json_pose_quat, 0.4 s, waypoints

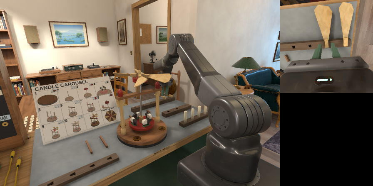R 732 -303 945, 10 1 -100, 1 -100 -1, 30. Base. Camera -129 443 1319, 82 -49 -31, -53 -85 -4
{"arm": {"position": [0.732, -0.303, 0.945], "rotation": [0.005, -0.999, -0.006, -0.048], "gripper": 0.030}, "base": [0.000, 0.000, 0.000]}

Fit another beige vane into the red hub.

{"arm": {"position": [0.734, -0.304, 0.920], "rotation": [0.002, -0.999, -0.007, -0.052], "gripper": 0.000}}
